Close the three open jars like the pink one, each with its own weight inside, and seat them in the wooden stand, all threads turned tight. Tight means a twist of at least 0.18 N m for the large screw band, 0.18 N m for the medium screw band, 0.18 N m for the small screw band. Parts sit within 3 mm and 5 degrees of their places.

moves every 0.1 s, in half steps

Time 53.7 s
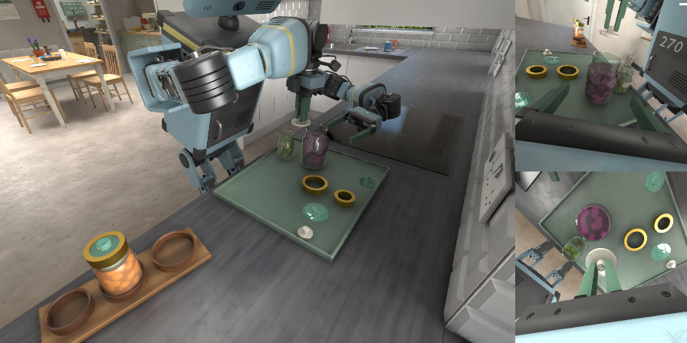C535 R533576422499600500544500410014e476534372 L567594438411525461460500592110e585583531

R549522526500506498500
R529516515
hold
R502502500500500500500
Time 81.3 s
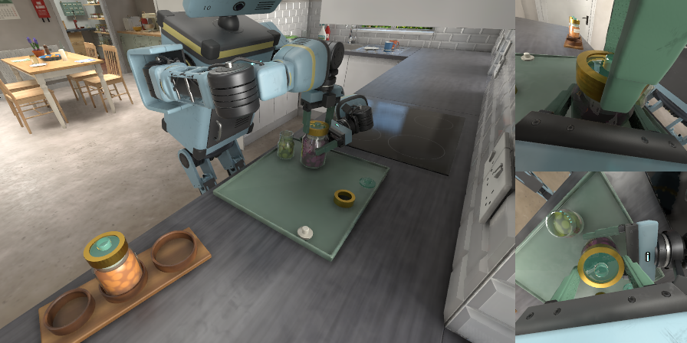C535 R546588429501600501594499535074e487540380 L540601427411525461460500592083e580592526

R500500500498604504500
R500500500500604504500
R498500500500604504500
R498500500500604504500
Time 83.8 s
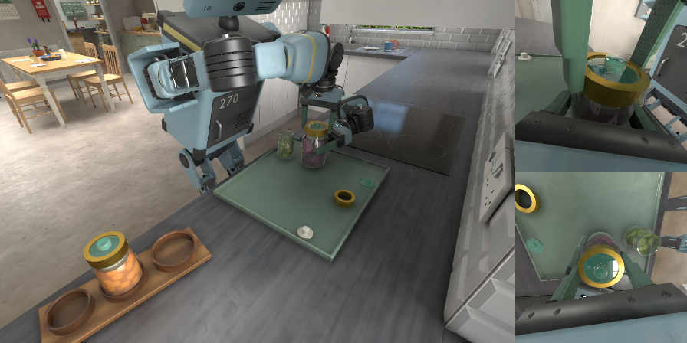C535 R546588430500600500414500550074e486528381 L540601428411525463462500592083e580592525

R502500498500504500490 L500500498500496498527
hold
hold
hold
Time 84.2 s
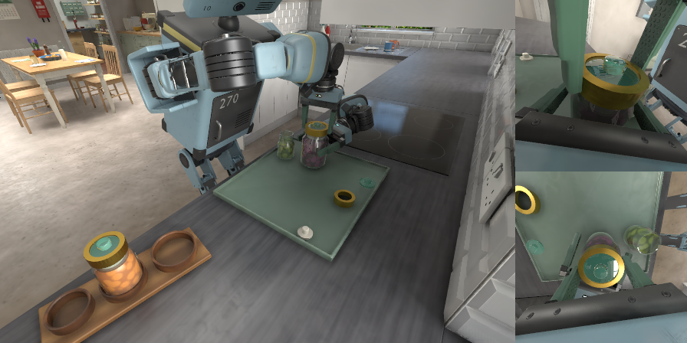C535 R546588429500600500415500552074e486528381 L540601428411526462461500592110e581592525

hold
hold
R494492494 L512498505
R483478483500502500500 L529492513
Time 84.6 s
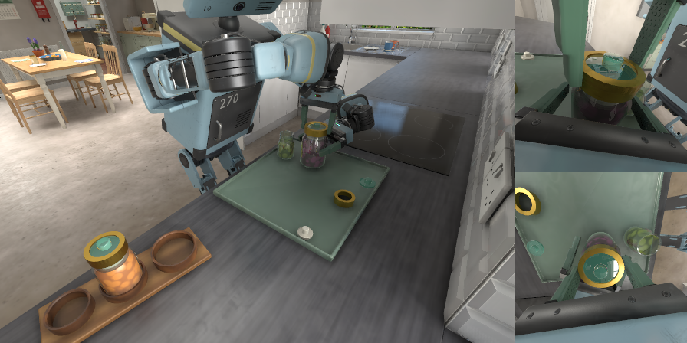C535 R546588429500600500415500552074e485528381 L541601428411526462460500592110e581591526

R466470464500506500500 L547486524
R445474441500510500500 L560482537
R427480427500512500500e416486444 L544490552502506500500e513480533
R421482422500512500500e406488446 L505502566502518500500e507488532
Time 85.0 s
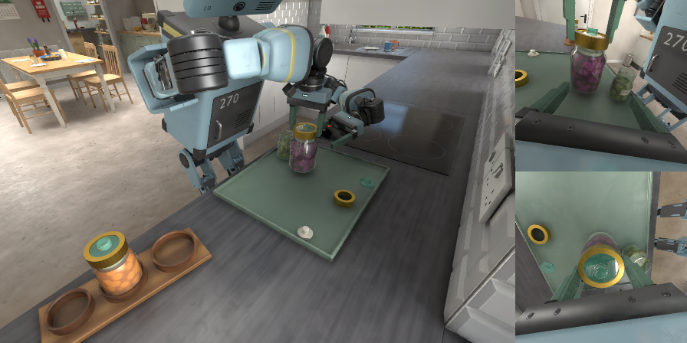C535 R532584415500600500419500559074e472526372 L552598438410526465463500593110e583588532

R417482426500512500500e402496451 L479512569500524500500e501500526
R415486430500512500500e398502457 L473514557500522502500e499506522
R413484434500512500500e393500465 L480508535500514502500
R411482438500512500500 L489504514500506500500
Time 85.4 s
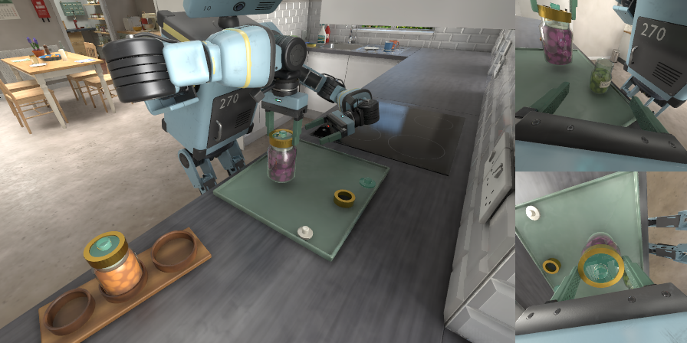C535 R513581400500600500425500566074e449526362 L547600448406526476476500597110e583588537

R411482438498512500500
R413480436498512500500
R423470430500512500500
R440456421500512500500
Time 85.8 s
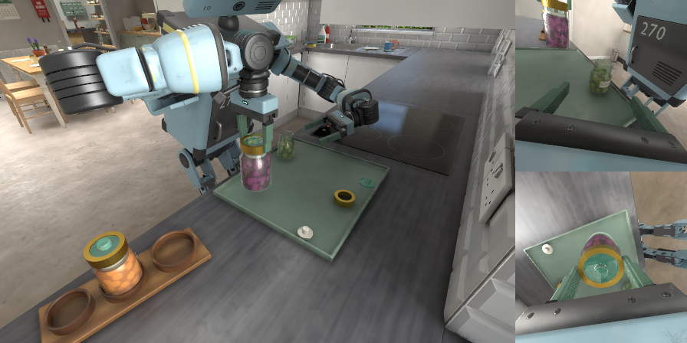C535 R495577385500600500431500573074e425529359 L547600448406526477476500597110e583588537

R458448412500514500500
R470446407500514500500e452498508
R466456406500512500500e456500508
R452476408498512500500e448514508
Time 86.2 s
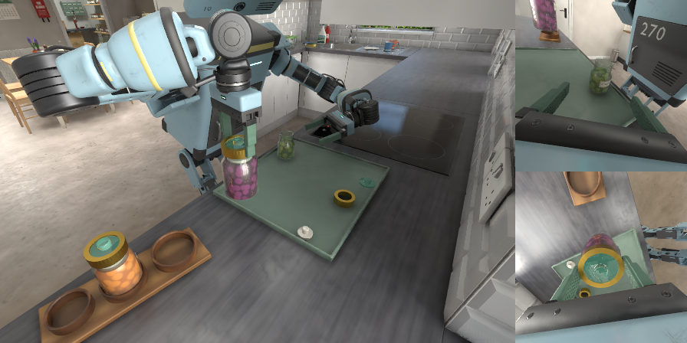C535 R486568365500600500439499579074e413530360 L547600448406526477476500597110e583588537

R438496413498514500500e442524509 L500498502
R430510419500514500500e437530513
R427518423500512500500e439530515
R425522423500512500500e443530517
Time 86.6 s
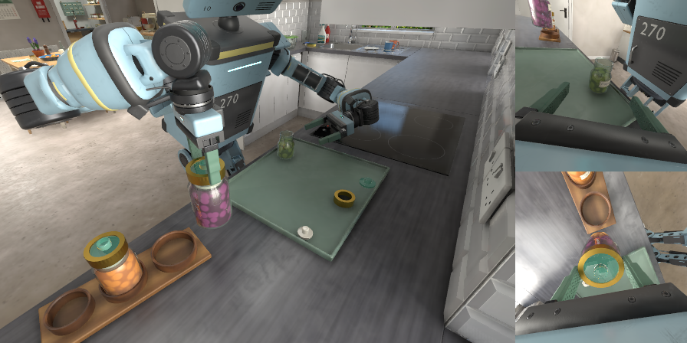C535 R472571349500600500446500584074e399537363 L547600448406526477476500597110e583588537

R423516430500512500500e447526520
R419514442500512500500
R426504463500512500500
R441494487500508500500
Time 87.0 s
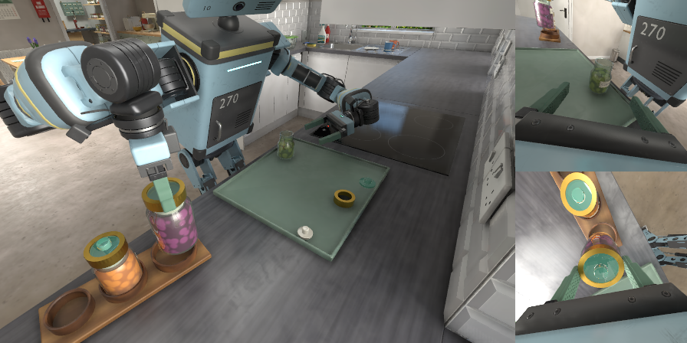C535 R453575336500600501455499589074e388542368 L547600448406526477476500597110e583588537

R462488500498504500500
hold
R500492502
hold
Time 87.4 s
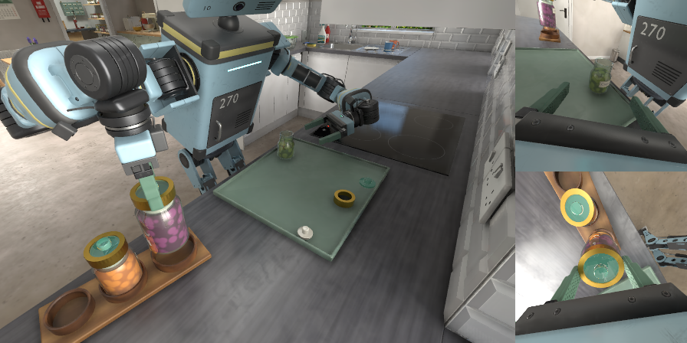C535 R450574336500600500456500590074e385544370 L547600448406526477476500597110e583588537

hold
R500494502
hold
R500494502
R500494502
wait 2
R500502502
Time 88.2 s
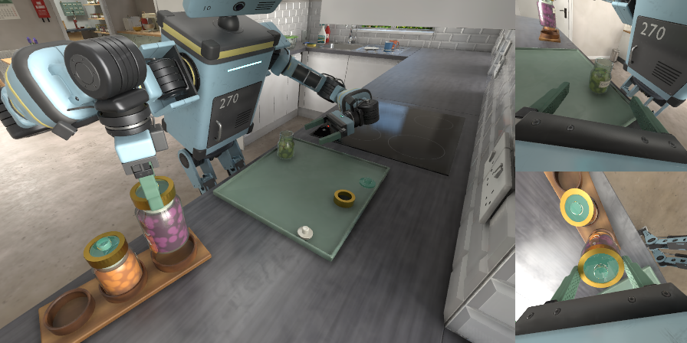C535 R450574337500600500456500590074e385544370 L547600448406526477476500597110e583588537

R500512504
R498516504
R498514502
R500518502
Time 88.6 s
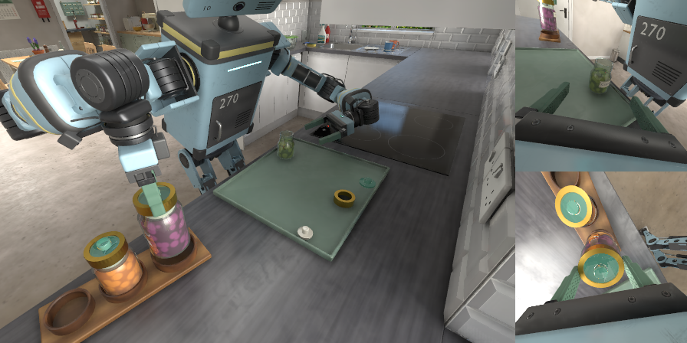C535 R450579337500600500456500590074e383545370 L547600448406526477476500597110e583588537

R502524502
R500526502
R500522500
R500520500
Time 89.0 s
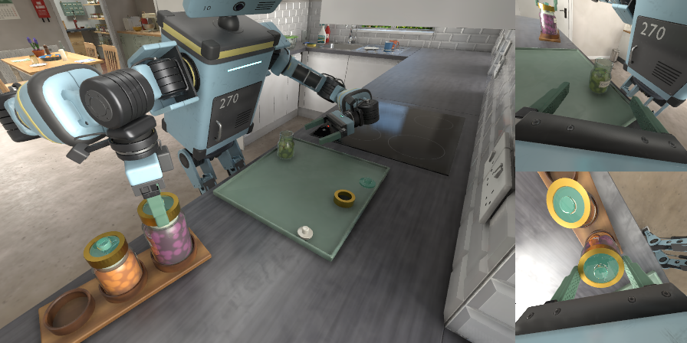C535 R450585337500600500456500590074e382546371 L547600448406526477476500597110e583588537

R500520502
R500508502
hold
hold
R500504502502500500517
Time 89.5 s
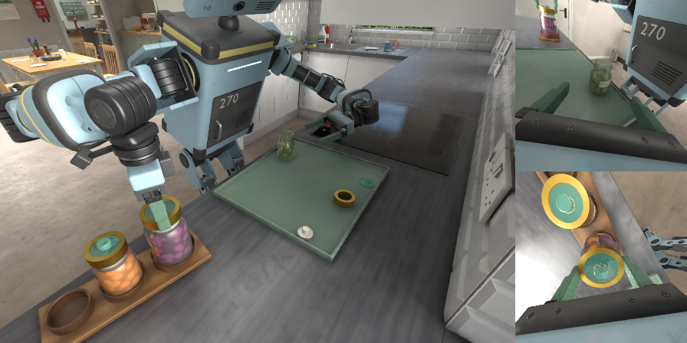C535 R450587337500600499456500590074e382547371 L547600448406526477476500597110e583588537

hold
hold
hold
R500496500
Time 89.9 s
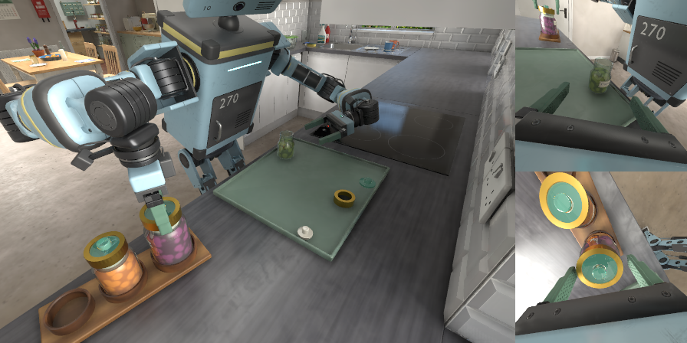C535 R450588337500600500456500590091e382547371 L547600448406526477476500597110e583588537

R500476500
R508460500
R542466506500488500500
R577482514500476500500
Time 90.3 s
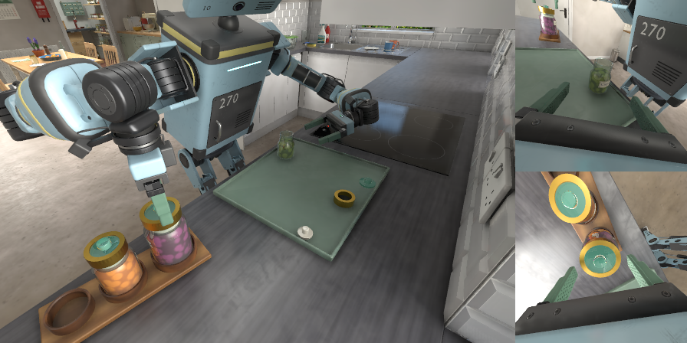C535 R453582338500600500453500588091e385545369 L547600448406526477476500597110e583588537

R599494517500472500500e570468463
R605498519500470500500e576464465
R607500521500468500500e583466470
R605500521500470498500e585472476
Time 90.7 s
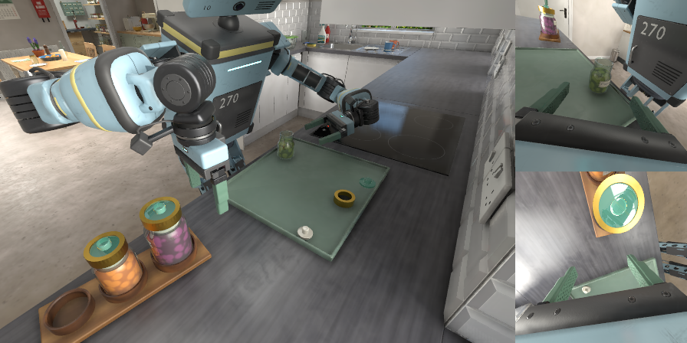C535 R476581342499600500434499575091e403538362 L547600448406526477476500597110e583588537

R605500519500470498500
R607502519500468498500
R605516519500468500500
R601526519498468500500
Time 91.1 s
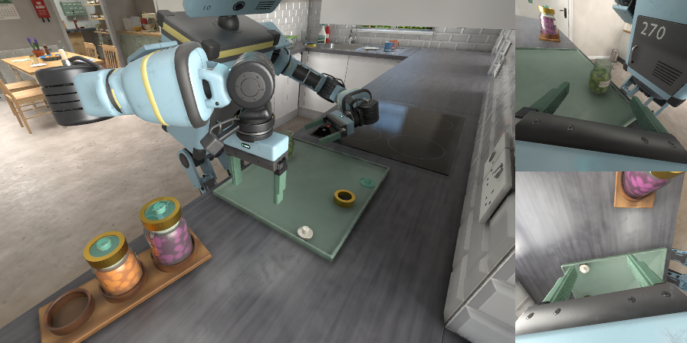C535 R500582346499600500418499557091e424534358 L547600448406526477476500597110e583588537

R593546516498468498500
R583562516500468498500
R573572513500468498500
R564574511500472498500e560522507
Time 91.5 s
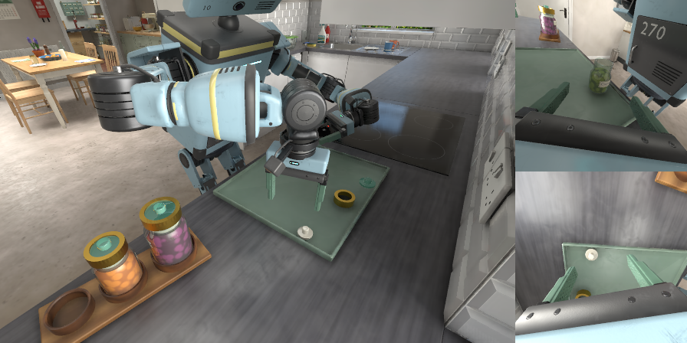C535 R519595349500600500406500535091e442538358 L547600448406526477476500597110e583588537

R548560508500478498500e548520506
R534542506500484498500
R516520503
R504506500498498500500
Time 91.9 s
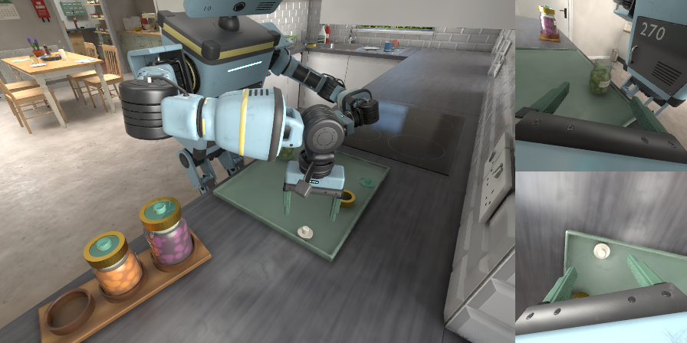C535 R527605351500600501403500523091e450541359 L547600448406526477476500597110e583588537

hold
hold
hold
hold
R500500498
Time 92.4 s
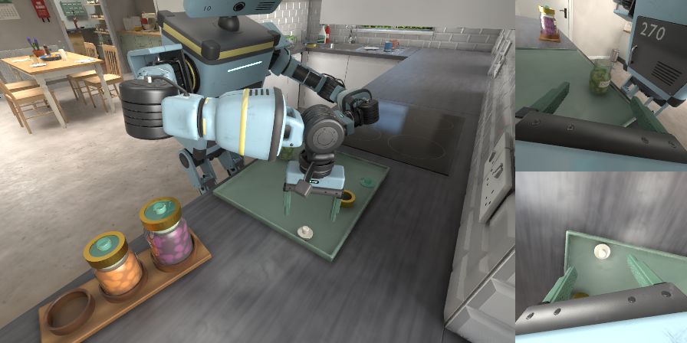C535 R526605351500600500403500523091e450541359 L547600448406526477476500597110e583588537

R500500496
hold
hold
hold
R498516500500500500460
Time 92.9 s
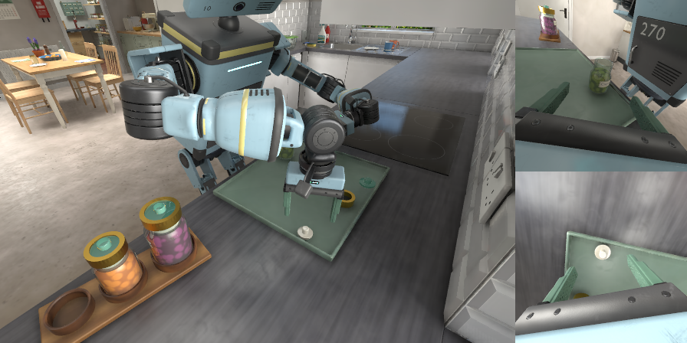C535 R527605350500600500403500523091e450541359 L547600448406526477476500597110e583588537

R494534498500500500460
R492542496500500500460
R496540496500500500462
R498532498
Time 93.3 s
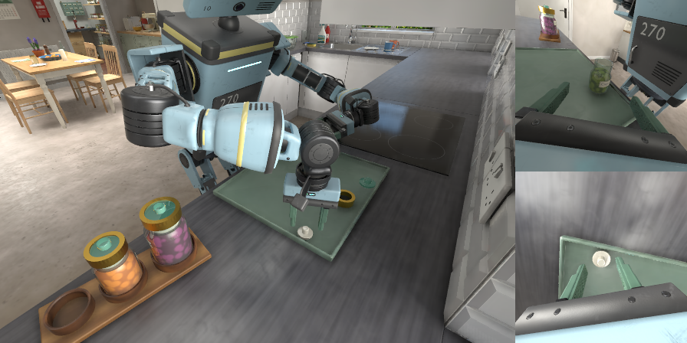C535 R525613349500600500403500523045e450545359 L547600448406526477476500597110e583588537

R498524498
R500512498
hold
hold
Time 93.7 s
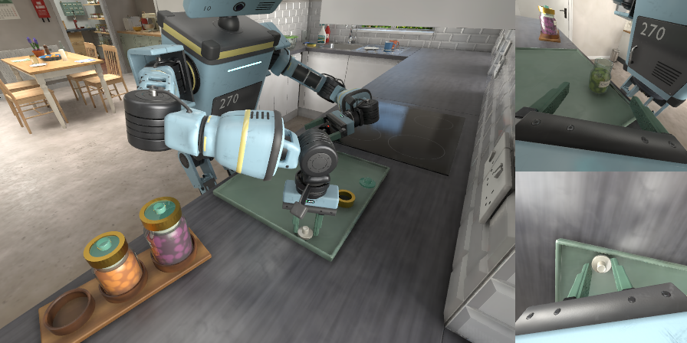C535 R525616349500600500403500523036e450546359 L547600448406526477476500597110e583588537

R500500500500500500494
hold
R500500500500500500494
hold
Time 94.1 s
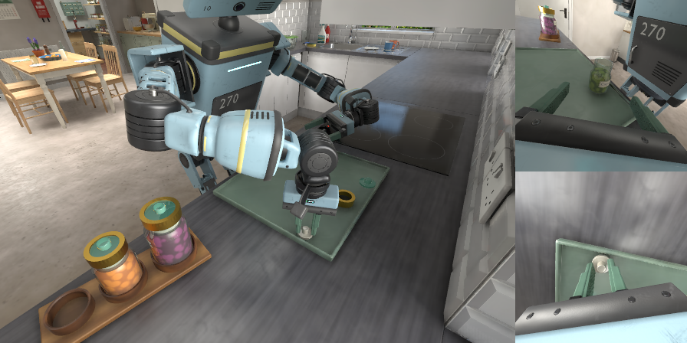C535 R525616349500600500403500523024e450546359 L547600448406526477476500597110e583588537

R500500500500500500494
hold
R500500500500500500494
hold
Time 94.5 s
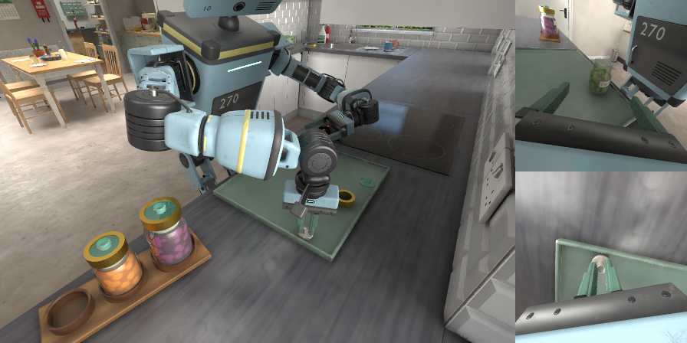C535 R525616349500600500403500523014e450546359 L547600448406526477476500597110e583588537

R500500500500500500495
hold
R500496502500500500495
R500478504
R500454510500496500500
R497436532500484500500
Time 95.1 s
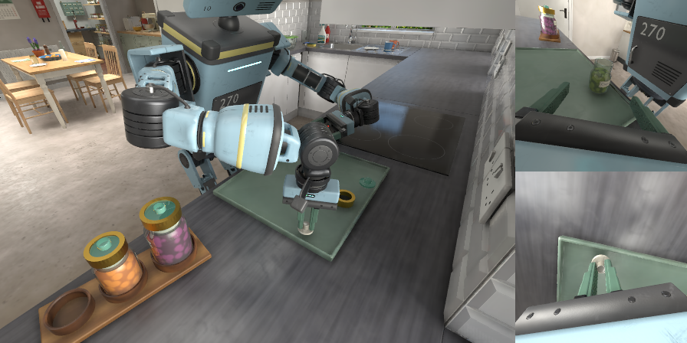C535 R525611350500600500402500522014e449544359 L547600448406526477476500597110e583588537

R496426554500470500500
R495420564500464500500e492456504
R495422570502464500500
R495430574502464500500
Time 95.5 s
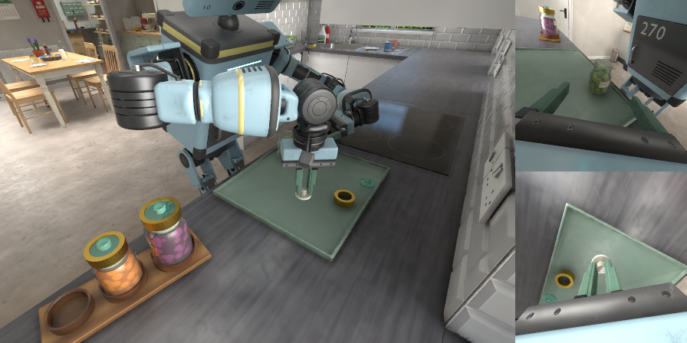C535 R525596361500600499400500500014e447536359 L547600448406526477476500597110e583588537

R494444578500464502500
R494454584500464500500 L500498500
R494468592500464500500
R494484598500464500500
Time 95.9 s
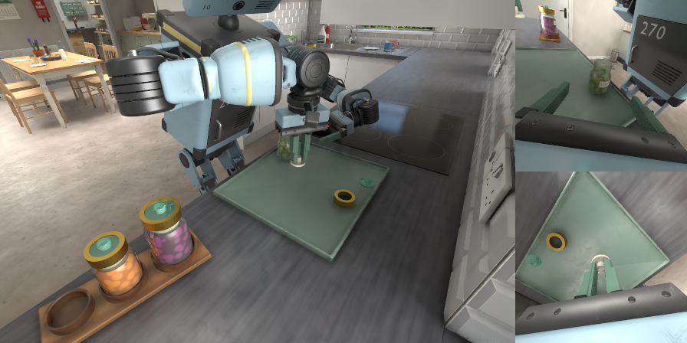C535 R523584382500600499405500470014e449531361 L547600448406526477476500597110e583588537

R493494602502464500500
R493498604502464500500
R493500602500464500500e543486518
R493502604500464500500e549484522
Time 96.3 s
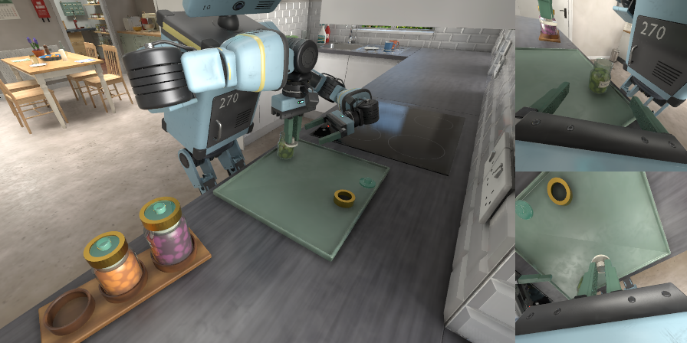C535 R522583402500600500415500448014e457528364 L547600448406526477476500597110e583588537

R493504604502464500500e555490527
R495508604502464500500e561494531
R493516602500464500500
R494522598500466500500
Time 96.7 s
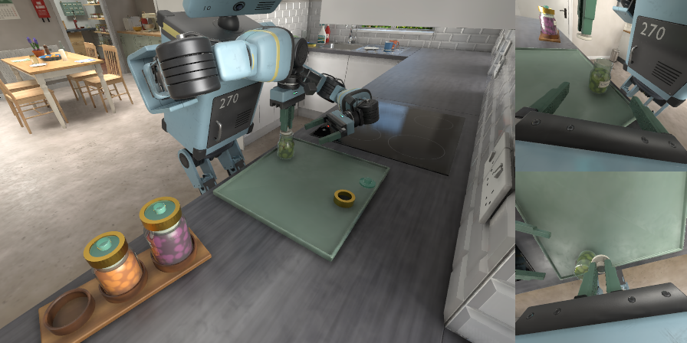C535 R521585428500600500435500424014e470527370 L547600448406526477476500597110e583588537

R494520590502468500500
R495518572502476500500
R498514550500482500500
R499506526
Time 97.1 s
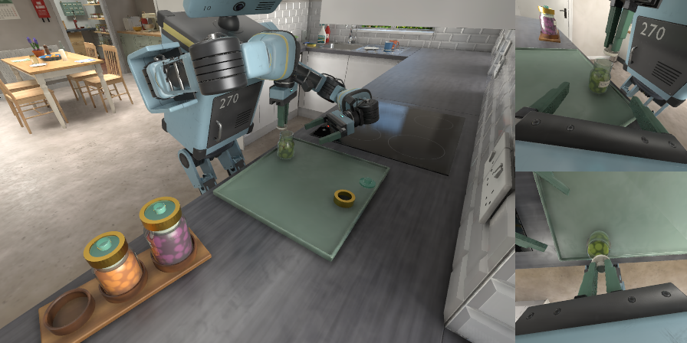C535 R520589444500600500451500413014e481528378 L547600448406526477476500597110e583588537

hold
R500500498502500500500
hold
hold
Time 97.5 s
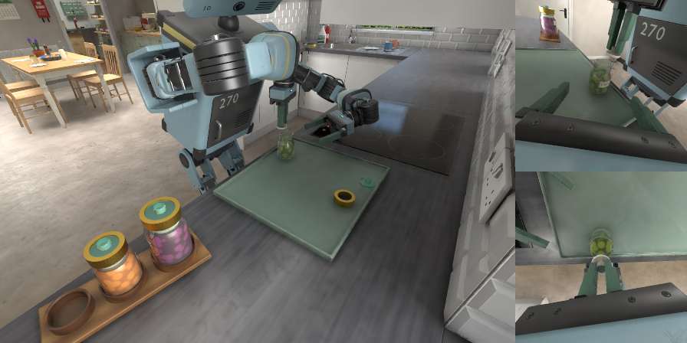C535 R520590445500600500452500412014e482528378 L547600448406526477476500597110e583588537

hold
hold
R508504492
R519508485
R521510483
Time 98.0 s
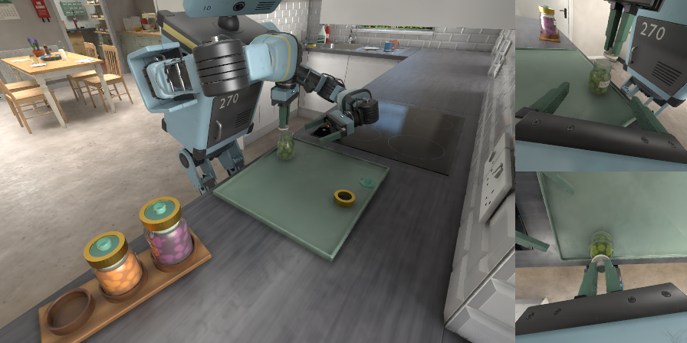C535 R522590443500600500452500412014e482529378 L547600448406526477476500597110e583588537

R519508485
R510512492
R504516498
R500524500
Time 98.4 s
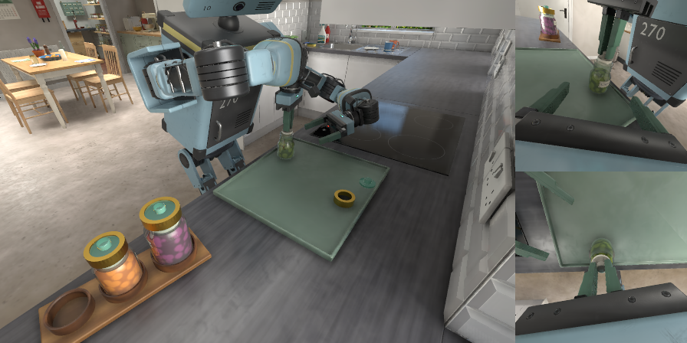C535 R525593441500600500452500412014e482531377 L547600448406526477476500597110e583588537

R500528500
R500530500
R500528500
R498530498
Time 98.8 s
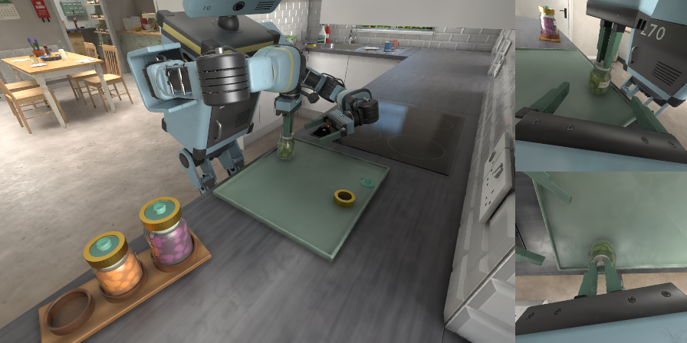C535 R524598441500600501452501412014e482534377 L547600448406526477476500597110e583588537

R500524500
R502508500
hold
hold
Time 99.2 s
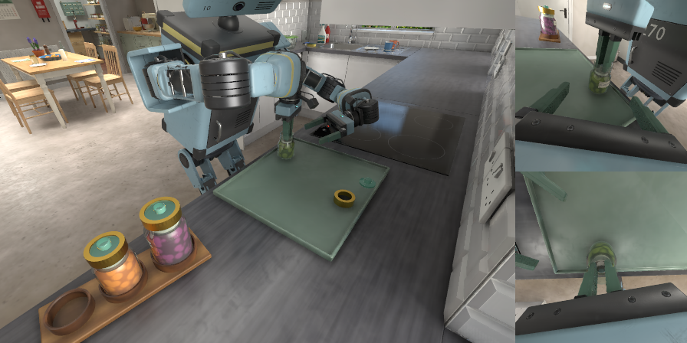C535 R524601441500600500452500412014e483536377 L547600448406526477476500597110e583588537

hold
R500504500500500500510
hold
R500500500
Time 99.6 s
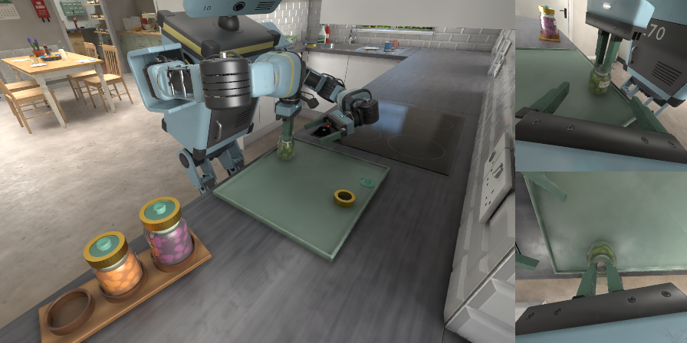C535 R525601441500600500452500412018e483536377 L547600448406526477476500597110e583588537

R500482500500500500497
R502462498e494472502
R517458485498498494500
R536466468494496490508
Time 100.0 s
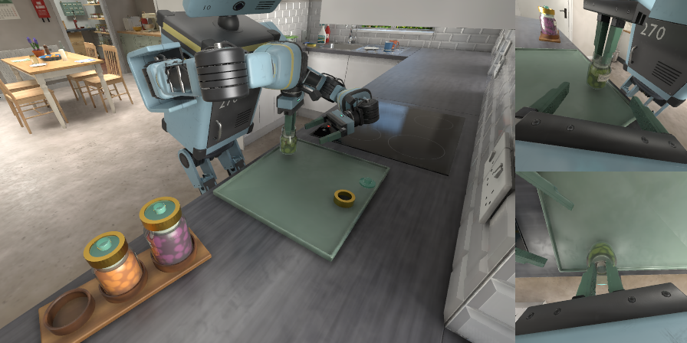C535 R526595440502600499453500412018e482531377 L547600448406526477476500597110e583588537

R558482449493494484500
R575492435491492480500
R581498428489490477490
R583500428489490475500e488504489
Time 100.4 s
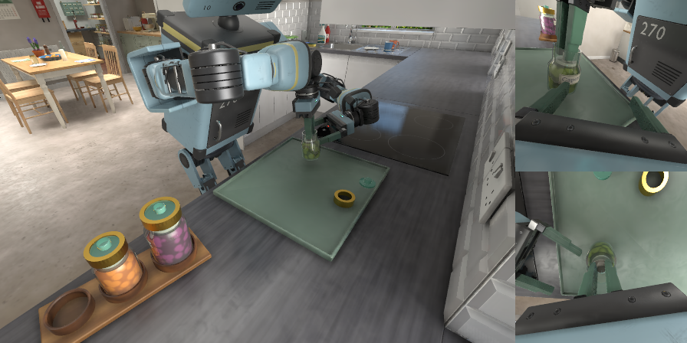C535 R543593424518598492459500409014e479531375 L547600448406526477476500597110e583588537

R581500430489492475500e490504492
R581502430491492476503e492510492
R581512430491490474500
R579528432491490474500
